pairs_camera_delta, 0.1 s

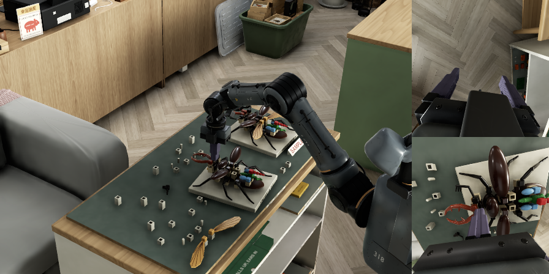R 32 66 2050, -2 85 53, 90 24 -36, 0. L 170 690 1539, -2 84 54, -55 -46 70, 94. Base. Camera 2110, 2 -84 -54

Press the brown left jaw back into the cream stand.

R: position x=-1 y=-3 z=-1 rotation rx=-0.2 ry=+0.0 rz=-0.1 | L: position x=-1 y=-1 z=+1 rotation rx=+0.0 ry=+0.0 rz=+0.0 | base forward=+0 left=+0 turn_left=+0.0
